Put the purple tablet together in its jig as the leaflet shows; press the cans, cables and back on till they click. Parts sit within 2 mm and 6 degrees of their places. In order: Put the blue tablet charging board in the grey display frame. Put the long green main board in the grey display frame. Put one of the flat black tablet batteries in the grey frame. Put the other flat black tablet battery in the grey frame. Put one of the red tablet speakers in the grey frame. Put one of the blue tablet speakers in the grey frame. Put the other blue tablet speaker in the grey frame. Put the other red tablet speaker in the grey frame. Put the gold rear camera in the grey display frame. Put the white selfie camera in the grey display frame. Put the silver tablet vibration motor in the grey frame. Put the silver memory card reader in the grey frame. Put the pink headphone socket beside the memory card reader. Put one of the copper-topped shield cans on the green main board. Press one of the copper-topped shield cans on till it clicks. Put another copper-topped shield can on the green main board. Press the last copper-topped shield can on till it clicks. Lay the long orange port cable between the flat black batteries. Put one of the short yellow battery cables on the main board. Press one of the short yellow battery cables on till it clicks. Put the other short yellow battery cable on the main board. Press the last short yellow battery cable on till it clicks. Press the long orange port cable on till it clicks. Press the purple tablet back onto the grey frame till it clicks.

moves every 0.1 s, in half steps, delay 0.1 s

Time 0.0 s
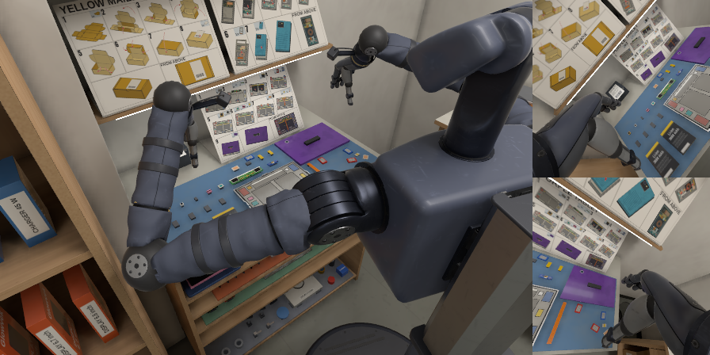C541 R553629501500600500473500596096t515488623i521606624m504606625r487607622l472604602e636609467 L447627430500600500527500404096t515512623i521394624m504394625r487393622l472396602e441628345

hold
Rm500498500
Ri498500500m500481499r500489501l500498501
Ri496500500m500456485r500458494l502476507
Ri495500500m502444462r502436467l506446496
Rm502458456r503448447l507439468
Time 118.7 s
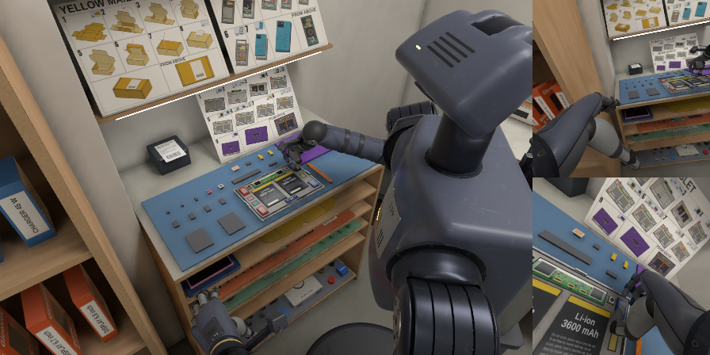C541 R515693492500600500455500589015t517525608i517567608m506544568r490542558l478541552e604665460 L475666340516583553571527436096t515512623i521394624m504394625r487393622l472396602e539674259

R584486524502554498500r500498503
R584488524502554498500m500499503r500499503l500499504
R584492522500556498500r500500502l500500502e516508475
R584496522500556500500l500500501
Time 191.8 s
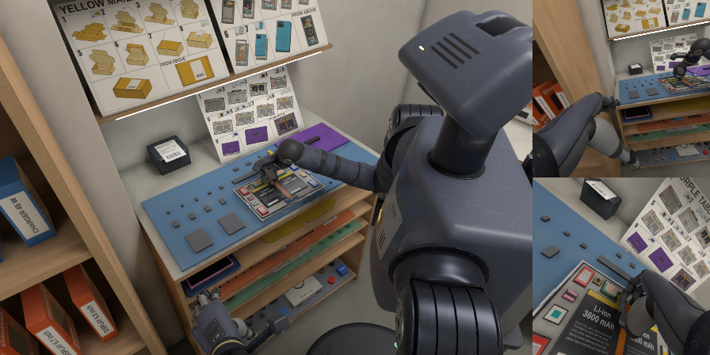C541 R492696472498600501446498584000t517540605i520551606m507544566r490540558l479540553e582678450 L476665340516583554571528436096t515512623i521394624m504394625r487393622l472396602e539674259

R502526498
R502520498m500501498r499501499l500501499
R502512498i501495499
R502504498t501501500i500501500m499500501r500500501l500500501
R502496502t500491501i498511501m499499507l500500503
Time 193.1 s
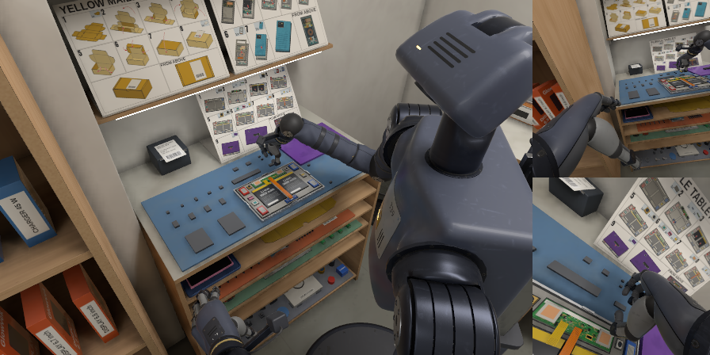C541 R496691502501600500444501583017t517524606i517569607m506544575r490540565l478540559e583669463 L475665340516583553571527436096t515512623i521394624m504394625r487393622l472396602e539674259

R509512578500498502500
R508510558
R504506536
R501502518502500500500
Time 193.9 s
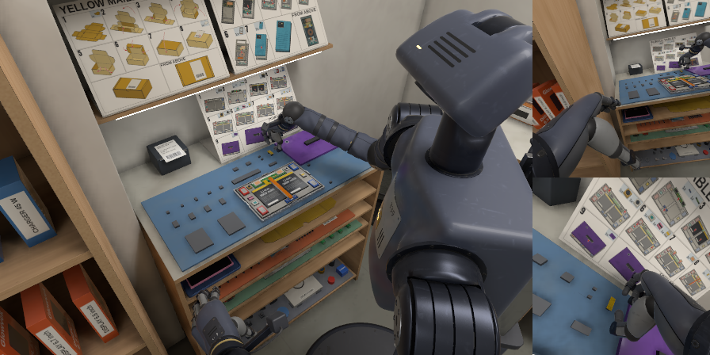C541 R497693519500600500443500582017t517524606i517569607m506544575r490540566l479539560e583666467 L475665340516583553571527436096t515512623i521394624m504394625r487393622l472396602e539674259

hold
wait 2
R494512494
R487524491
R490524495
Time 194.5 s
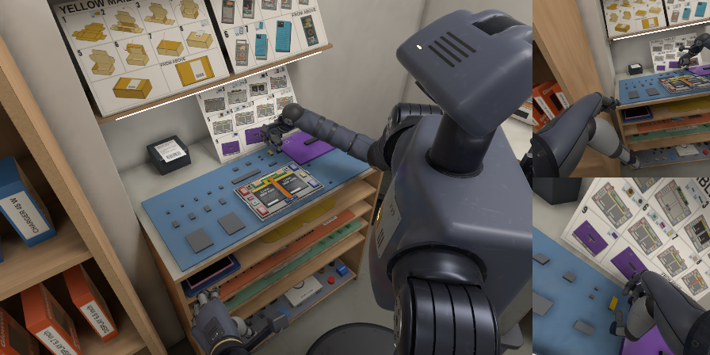C541 R496695518500600500443500582017t517524606i517569607m506544575r490540566l479539560e582666467 L475665340516583553571527436096t515512623i521394624m504394625r487393622l472396602e539674259

R496518500
R500512500
hold
R500502500
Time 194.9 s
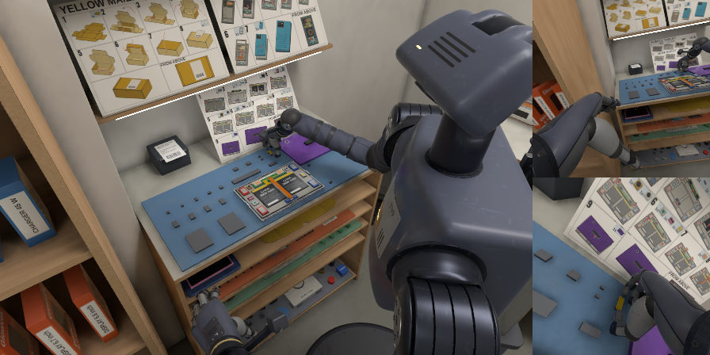C541 R496699518500600500443500582017t517524606i517569607m506544575r490540566l479539560e582667465 L475665340516583553571527436096t515512623i521394624m504394625r487393622l472396602e539674259

Rt500504500i500496500
Rt500505500
Ri500495500
Ri500495500
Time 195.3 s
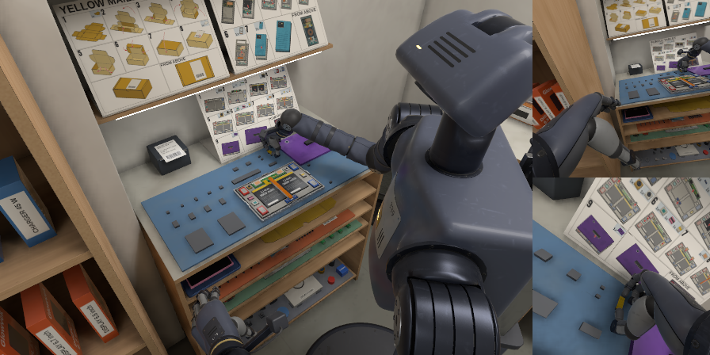C541 R496699518500600500443500582011t517528606i517566607m506544575r490540566l479539560e582667465 L475665340516583553571527436096t515512623i521394624m504394625r487393622l472396602e539674259

Rt500498500i500499500
Rt500500499i500498499m500500499r500500499l500500499
Rt501503498i501497498m500500497r500500497l500500497
Rt501505498i501495498l501500497
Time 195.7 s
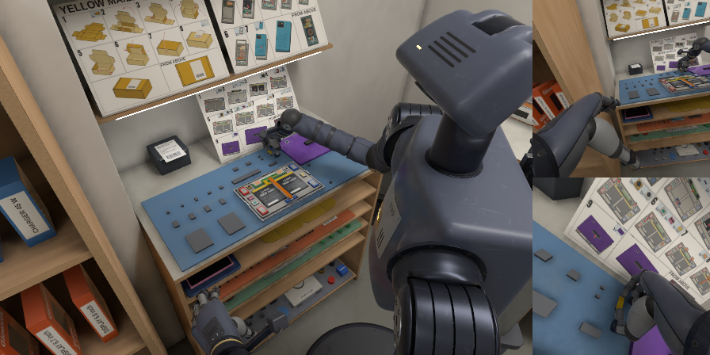C541 R496699518500600500443500582012t517527606i518565607m507544573r490540565l479539559e582667465 L475665340516583553571527436096t515512623i521394624m504394625r487393622l472396602e539674259

Rm500500497r500500497
Rm500500497r500500497l501501497
Rm500500497
Rm500500497r500500497
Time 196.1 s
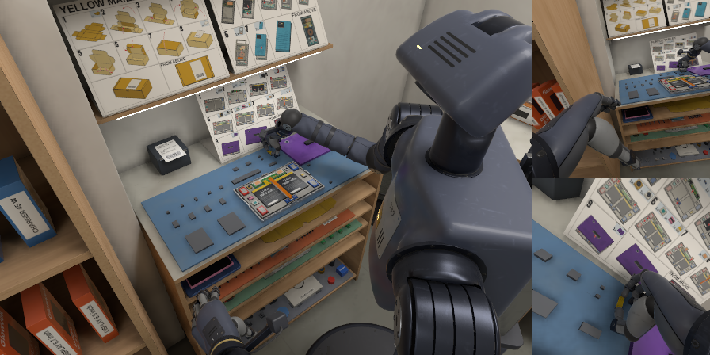C541 R496699518500600500443500582011t518528606i518565608m507544569r490540561l479540555e582667465 L475665340516583553571527436096t515512623i521394624m504394625r487393622l472396602e539674259

Rm500500497r500501497l500500498
R500498500
R500492500t499504498m500500497r500501497l500500498
R500486500
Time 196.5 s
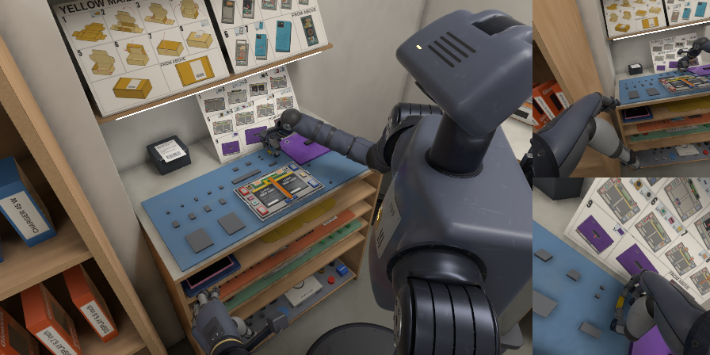C541 R496699518500600500443500582011t518528606i518565608m507544567r490541558l479540553e582667465 L475665340516583553571527436096t515512623i521394624m504394625r487393622l472396602e539674259

R500482498m500500497l500501498
R500478494
R504476474m500501498r499501499
R506476447500502500500
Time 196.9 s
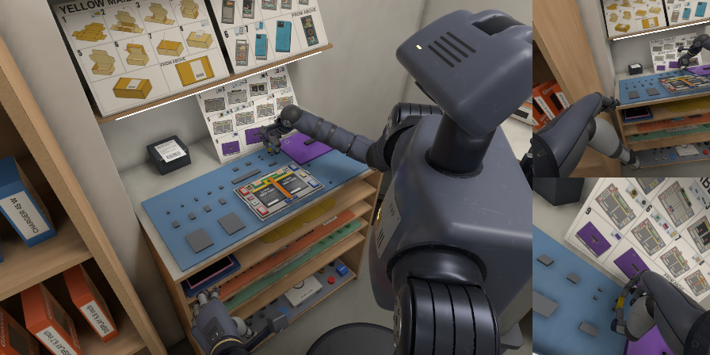C541 R496694516500600500443500582011t517528606i518565608m507544563r490541557l479541551e581667466 L475665340516583553571527436096t515512623i521394624m504394625r487393622l472396602e539674259

R509482431
R509488425500502500500
R509494423498504500500
R509500423
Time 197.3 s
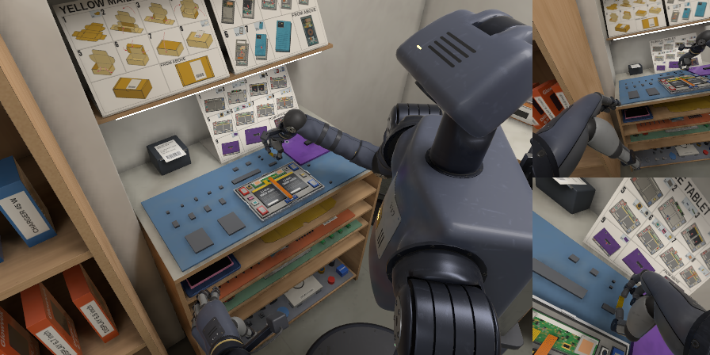C541 R498691499499600500445499584012t517528606i518565608m507545563r490542556l478541551e585671460 L475665340516583553571527436096t515512623i521394624m504394625r487393622l472396602e539674259

R511506425500502498500
R511508427500504498500e512514477
R508510435
R506510447500502500500
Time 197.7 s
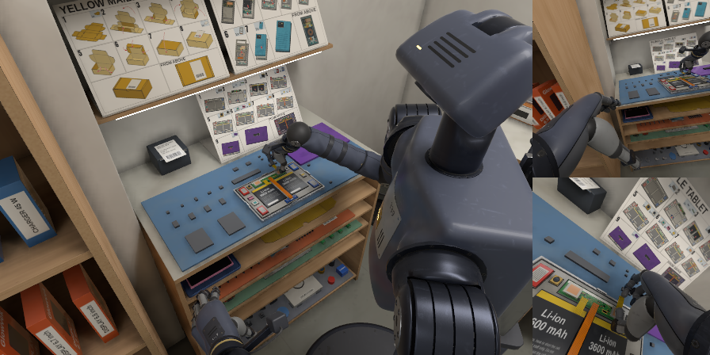C541 R500692485500600500447500585012t517528606i518565608m507545563r490542556l478541551e588674456 L475666340516583553571527436096t515512623i521394624m504394625r487393622l472396602e539674259

R504508464
R503504480
hold
hold
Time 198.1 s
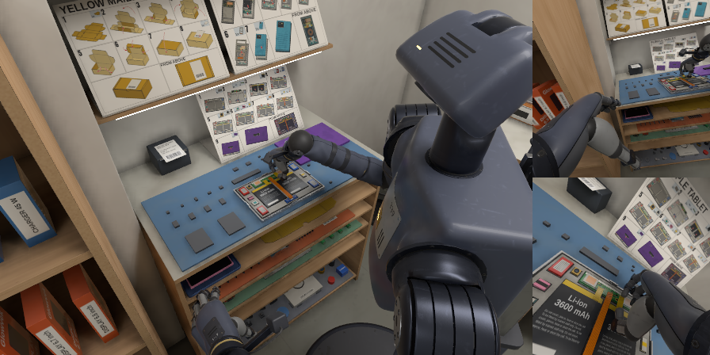C541 R501693478500600501447499585012t517528606i518565608m507545563r490542556l478541551e589676452 L475665340516583553571527436096t515512623i521394624m504394625r487393622l472396602e539674259

hold
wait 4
R500504500
R500508500
R502510500
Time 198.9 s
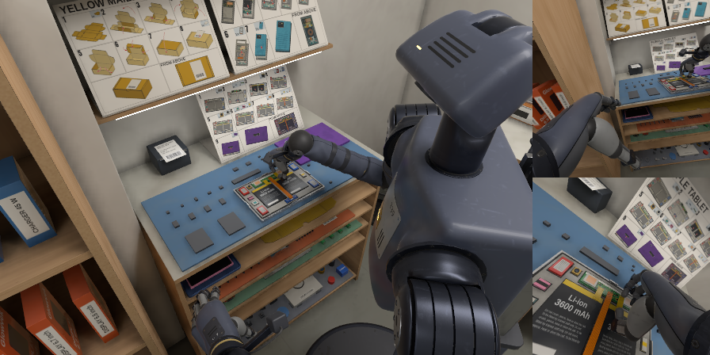C541 R501694478500600500447500585012t517528606i518565608m507545563r490542556l478541551e589676452 L475665340516583553571527436096t515512623i521394624m504394625r487393622l472396602e539674259

R502508500
R500506500
Rt500503499i501496498r500501500l500501500
R500502500t500501500i500498500
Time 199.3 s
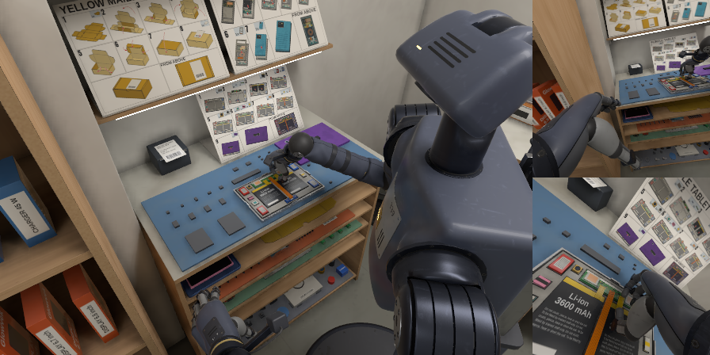C541 R501695478500600500447500585012t517528606i518565608m507545563r490542556l478541551e590676451 L475665340516583553571527436096t515512623i521394624m504394625r487393622l472396602e539674259

Rt500499500i500501500r500499500l500499500
Rt500498500i500502500r500499500l500499500
Rt500497500i500503500
Rt500498500m500499504r500499502l501499502
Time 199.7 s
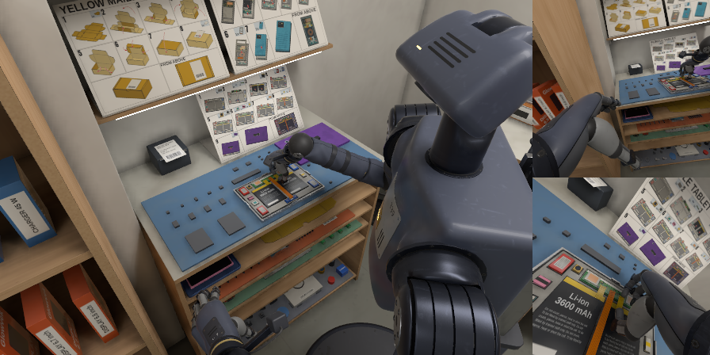C541 R501696478500600500447500585013t517527607i518566608m507545563r490541556l478541551e590676451 L475665340516583553571527436096t515512623i521394624m504394625r487393622l472396602e539674259

Rm500498507r500499506l501499505
Rm500498508r500499505
Rm500500506
Rm500501505r500500502l500500502
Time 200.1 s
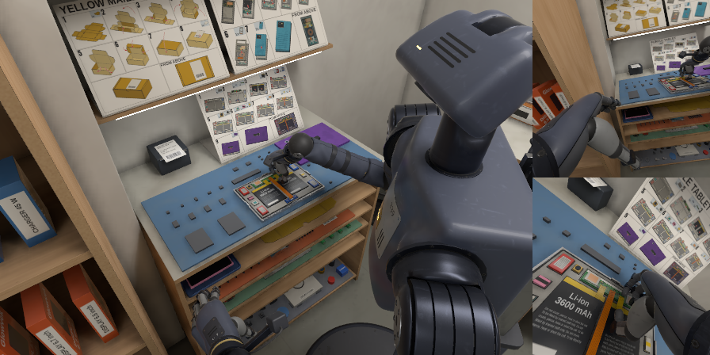C541 R501696478500600500447500585015t517525607i518568608m507543570r490540561l478539556e590676451 L475665340516583553571527436096t515512623i521394624m504394625r487393622l472396602e539674259

Rr500500502
R500498500r500500502l500500502
R500494500r500500502
R500490500r500500502l501500502
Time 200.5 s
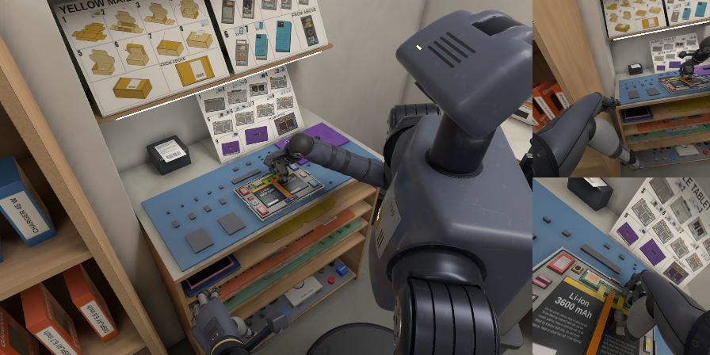C541 R501696478500600500447500585015t517525607i518568608m507544574r490540564l478539558e590676451 L475665340516583553571527436096t515512623i521394624m504394625r487393622l472396602e539674259

Rr500500502
R502496502
Rt500504500i500496500
Rt500505500i500495500
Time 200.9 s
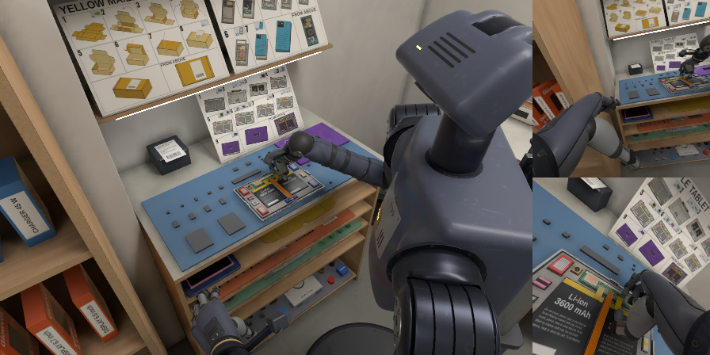C541 R501694478500600500447500585015t517526607i518568608m507544574r490540566l479539559e590676452 L475665340516583553571527436096t515512623i521394624m504394625r487393622l472396602e539674259

Ri500495500
Rt500503500i500495500
Ri500495500
Rt500502500i501495500
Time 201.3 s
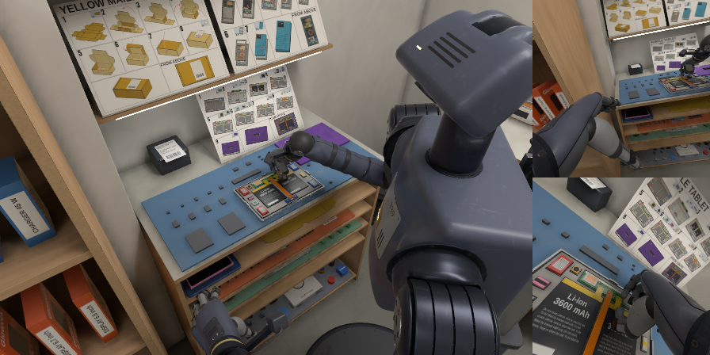C541 R501694478500600500447500585007t517531607i518561608m507544574r490540566l479539559e590676452 L475665340516583553571527436096t515512623i521394624m504394625r487393622l472396602e539674259

Rt500503500i501495500
Rt500503500i501495500
Rt500504500i500495500
Ri500495499
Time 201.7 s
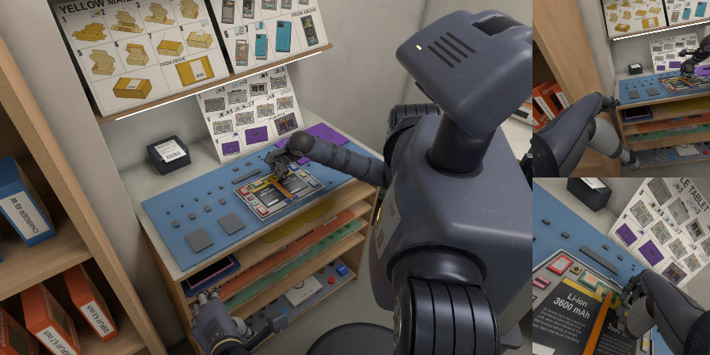C541 R501694478500600500447500585001t517534607i519555608m507544574r490540566l479539559e590676452 L475665340516583553571527436096t515512623i521394624m504394625r487393622l472396602e539674259

Rt500503499
Rt500503500
Rt500503500i500499500
R500504500t500504500
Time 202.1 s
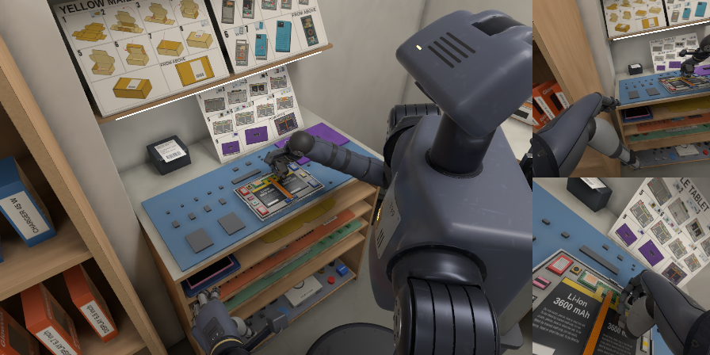C541 R501694478500600500447500585000t517537606i519552608m507544574r490540566l479539559e590676452 L475665340516583553571527436096t515512623i521394624m504394625r487393622l472396602e539674259

R500508500t500505500
R500510500t500501499i500498499
R500512500t501502498i501497498m500500499r500500499l500500499
R502518500t501504497i501495497m500500497r500500497l500500498
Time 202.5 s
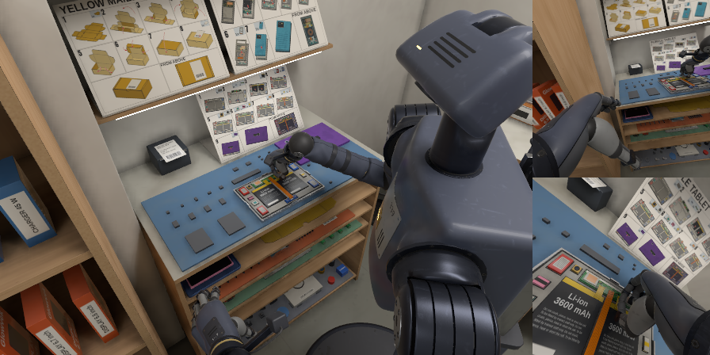C541 R501695478500600501447499585000t517540607i519552608m507544574r490540566l479539559e590676451 L475665340516583553571528436096t515512623i521394624m504394625r487393622l472396602e539674259

R502522498t501506497i501493497l500500497
R502524498m500500497r500500497
R502528500i501494498m500500497r500500497l501501498
Rm500500497l501501498
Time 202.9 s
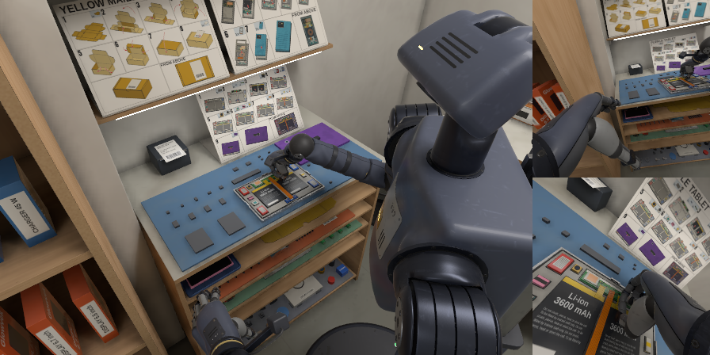C541 R501696478499600501447498585000t517540605i519551606m507544571r490540563l479539557e591676451 L475665340516583554571528436096t515512623i521394624m504394625r487393622l472396602e539674259

Rm500500497r500500497l501501498
hold
Rm500500497r500501497l500500498
hold
Rm500500497r500501498l500500498
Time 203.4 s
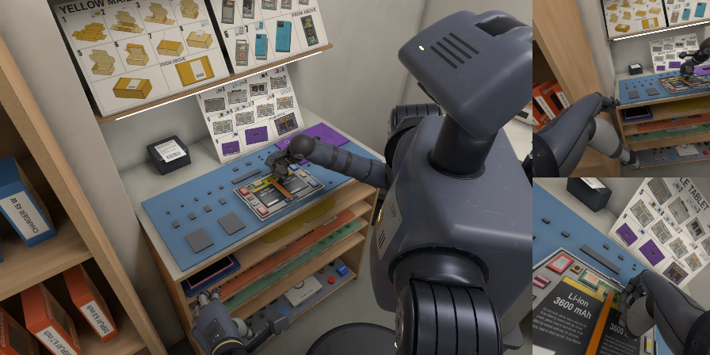C541 R501696479498600501447498585000t517540605i520551606m507544565r490541558l479540553e591676450 L476665340516583554571528436096t515512623i521394624m504394625r487393622l472396602e539674259

R502526498
R502520498
R502512498m500501498r499501499l500501499
R502504498
R500494498498500496500r500501499
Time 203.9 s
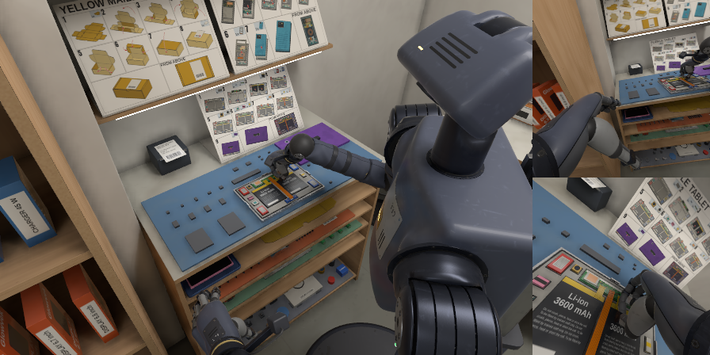C541 R501696478499600501447499585000t517540605i519551606m507544564r490541557l479541552e590676451 L475666340516583553571528436096t515512623i521394624m504394625r487393622l472396602e539674259

R493476488494498498500r500501499
R485460481490494499500r500501499
R483462479488492499500
R485474483488494499500
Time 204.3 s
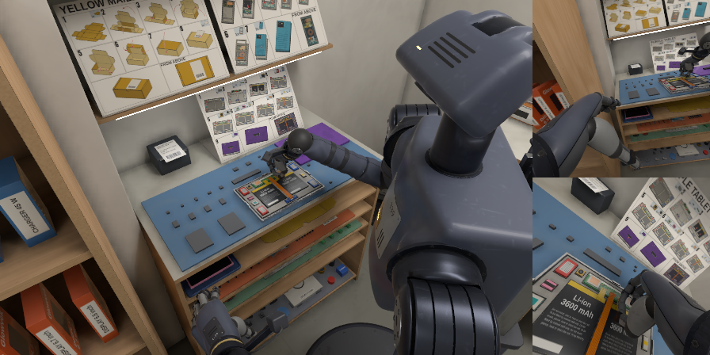C541 R500691476500600496446503584000t517540606i519550607m507545562r490543556l478542551e586676452 L475665340516583553571527436096t515512623i521394624m504394625r487393622l472396602e539674259

R489486489492496499500
R493494492
hold
R500498500498500500500t501502499i500498499
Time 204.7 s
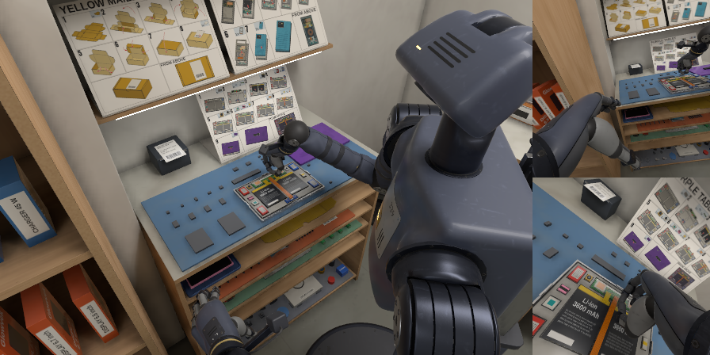C541 R497687473501600491443509582000t517540606i519550607m507545562r490543556l478542551e581676454 L475665340516583553571527436096t515512623i521394624m504394625r487393622l472396602e539674259

Ri501499499m500500502r500500502l500500501
R500500500t501501499m500499504r500499503l501499502
Ri500499499r500499503l501499503
Ri500499499m500499503r500499502
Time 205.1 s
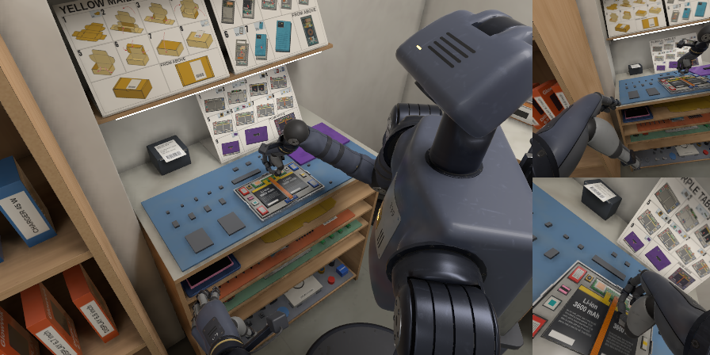C541 R497687473501599490443509582000t517540606i520551607m507545564r490542557l478541552e581676454 L475665340516583553571527436096t515512623i521394624m504394625r487393622l472396602e539674259

Rr500500502
Rm499500502r500500501
Rl500500501
Rm500500501
Ri500499500
Rt500498503i499502503m500499504
Rt501486514i498521517m499500521r500499501
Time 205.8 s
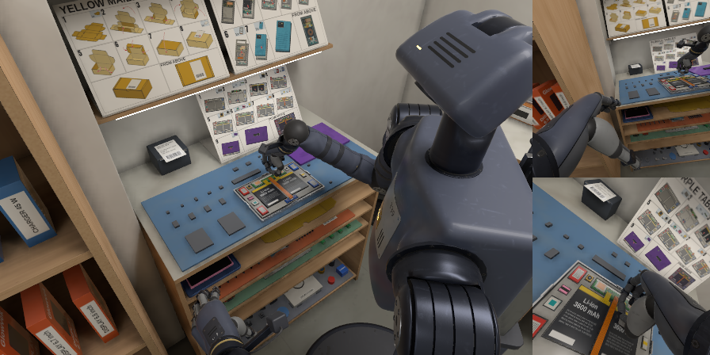C541 R497687473501599490443509582000t518539606i520551607m507544568r490542560l478541555e581676454 L475665340516583553571527436096t515512623i521394624m504394625r487393622l472396602e539674259

Rt498466519i499539519m498525549r500499503l500499501
Rt496455513i504545512m499549551r500499505l501499503
Rt498463504i505534500m499554533l500499504
Rt499480499i505517498m502536510l501499503
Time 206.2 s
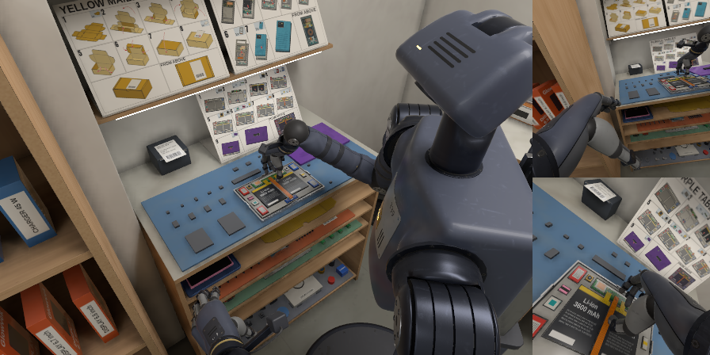C541 R497687473501599490443509582068t515501625i520594627m505575622r490540564l479539557e581676454 L475665340516583553571527436096t515512623i521394624m504394625r487393622l472396602e539674259

Rt500492498m502519500r500500502l500500502
Ri501502499m501511499r500500501
Rm500508500
Rt500504501i500499500m500498500
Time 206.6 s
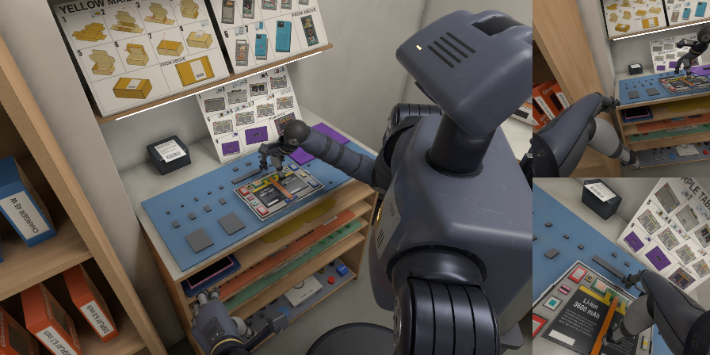C541 R497687473501599490443509582096t515488623i523603625m506604625r490540566l479539560e581676454 L475665340516583553571527436096t515512623i521394624m504394625r487393622l472396602e539674259

R500502500t500515501i500492500m500487500
Rt500517502i501491500m500488500
R500502500t500514500m500488500
R500502500t500512500i500492499m500488500
